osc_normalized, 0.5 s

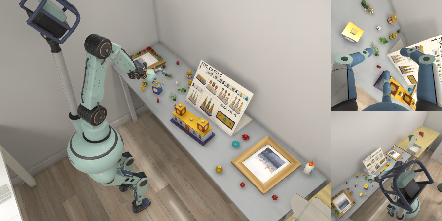R 478 114 216, 70 3 -71, 39 -86 34, 71, tips 0 -44 146, 37 21 146, -38 22 146. Base. Camera -157 -1113 1474, 30 58 -75, 82 -56 -10

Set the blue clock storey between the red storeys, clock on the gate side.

[0.000, 0.000, 0.000, 0.000, 0.000, 0.000, -0.01, 0.000, 0.000, 0.000, 0.000, 0.000, 0.000, 0.000, 0.000, 0.000, 0.001, 0.138, 0.000]
